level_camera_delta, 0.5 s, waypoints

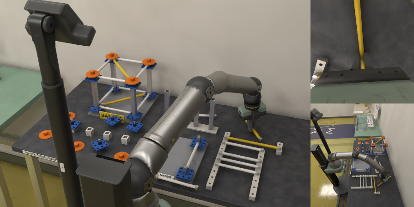R 415 1010 1364, 13 99 3, 97 -13 23, 11. Base. Camera 1032, -1 54 84, 100 2 0

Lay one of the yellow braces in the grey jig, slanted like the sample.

R499452500499507501489
